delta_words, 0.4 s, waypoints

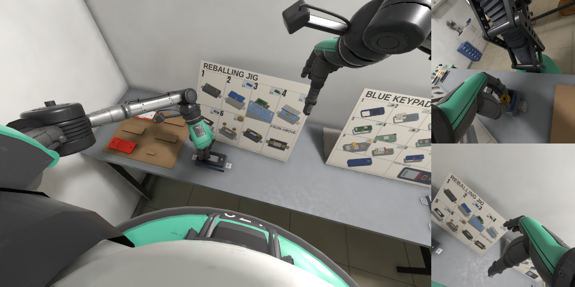R 202 274 310, 0 100 0, 25 0 97, 96, tips 15 -12 123, 21 106 124, 4 106 125, -13 107 122, -28 104 102. L -59 611 340, 0 100 0, -50 0 87, 15, tips 15 -33 124, 24 -64 125, 6 -63 125, -10 -43 56, -22 -42 51. Base. Camera 665, 0 85 53, 100 0 0

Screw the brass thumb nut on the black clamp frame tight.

R right 0 L right 2 up 2 cw 53 tipleft 1 close 14t501474490i498513496m500512495r500500500l501501500
